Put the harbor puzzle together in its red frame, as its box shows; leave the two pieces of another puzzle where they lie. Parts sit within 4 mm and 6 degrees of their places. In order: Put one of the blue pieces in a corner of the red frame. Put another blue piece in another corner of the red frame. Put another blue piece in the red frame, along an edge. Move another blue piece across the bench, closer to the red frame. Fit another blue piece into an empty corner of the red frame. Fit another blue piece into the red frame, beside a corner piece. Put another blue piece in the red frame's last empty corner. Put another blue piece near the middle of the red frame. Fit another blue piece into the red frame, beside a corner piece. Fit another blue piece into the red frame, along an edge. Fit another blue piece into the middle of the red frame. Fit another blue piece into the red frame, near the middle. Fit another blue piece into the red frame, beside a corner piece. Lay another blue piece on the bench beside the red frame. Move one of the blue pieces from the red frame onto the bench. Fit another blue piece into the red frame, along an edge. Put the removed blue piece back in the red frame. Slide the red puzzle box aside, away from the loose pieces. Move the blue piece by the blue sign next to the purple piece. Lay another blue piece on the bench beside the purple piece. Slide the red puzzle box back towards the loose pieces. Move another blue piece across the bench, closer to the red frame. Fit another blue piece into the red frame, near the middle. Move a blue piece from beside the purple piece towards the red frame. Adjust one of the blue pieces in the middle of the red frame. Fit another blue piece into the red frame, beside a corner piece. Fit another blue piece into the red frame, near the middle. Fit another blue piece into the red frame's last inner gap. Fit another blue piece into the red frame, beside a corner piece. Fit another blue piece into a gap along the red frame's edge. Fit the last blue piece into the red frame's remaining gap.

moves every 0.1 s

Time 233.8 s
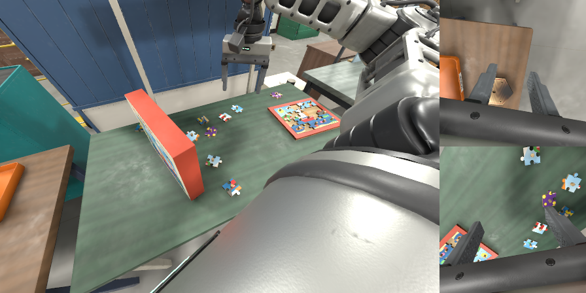C551 R512563353500600500402500518088e575526333 L360557240500600500530500405044e383522170 E460551

B500500413
B500500414
B500500416
B500500417
B500500419
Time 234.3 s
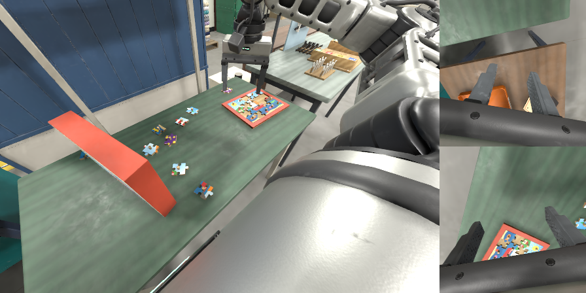C551 R512563353500600500402500518088e575526333 L360557240500600500530500405044e383522170 E460551

B500500421
B500500424
B500500427
L500500499 B500500429
R499500500 B500500432
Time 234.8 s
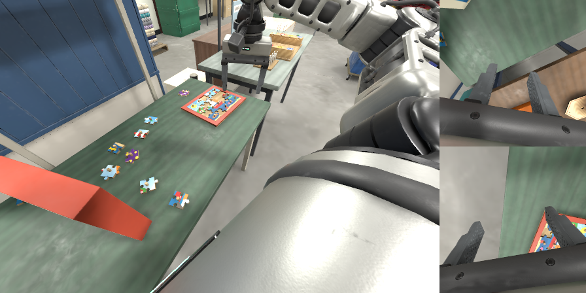C551 R512563353500600500402500518088e576526333 L360557240500600500530500405044e383522171 E460551

B500500435
B500500439
B500500443
B500500447
B500500450
